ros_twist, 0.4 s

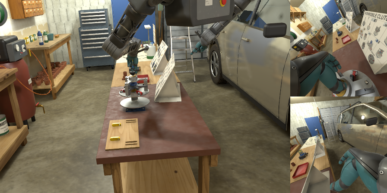R 394 -492 317, 67 15 -73, 23 -97 1, 44, tips 15 6 125, 15 87 126, 7 44 74, -10 41 66. L 550 -60 253, 0 0 -100, -89 46 0, 44, tips 18 -15 125, 24 -74 125, 6 -73 125, -10 -40 66. Base. Camera -783 1052 704, 70 -63 -34, -68 -73 -6

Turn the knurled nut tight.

right_twist: {linear: {x: 0.000, y: 0.000, z: 0.000}, angular: {x: 0.00, y: 0.00, z: 0.00}}
right_gripper: {position: 0.044}
right_thumb: {thumb_x: 0.000, thumb_y: 0.000, thumb_z: 0.000}
right_index: {index_x: 0.000, index_y: 0.000, index_z: 0.000}
right_middle: {middle_x: 0.000, middle_y: 0.000, middle_z: 0.000}
right_ring: {ring_x: 0.000, ring_y: 0.000, ring_z: 0.000}
left_twist: {linear: {x: 0.031, y: 0.057, z: 0.001}, angular: {x: 0.00, y: 0.00, z: 0.00}}
left_gripper: {position: 0.039}
left_thumb: {thumb_x: -0.005, thumb_y: -0.005, thumb_z: -0.002}
left_index: {index_x: 0.000, index_y: 0.000, index_z: 0.000}
left_middle: {middle_x: 0.000, middle_y: -0.001, middle_z: 0.002}
left_ring: {ring_x: 0.000, ring_y: 0.000, ring_z: 0.000}
cmd_vel: {linear: {x: 0.000, y: 0.000}, angular: {z: 0.000}}
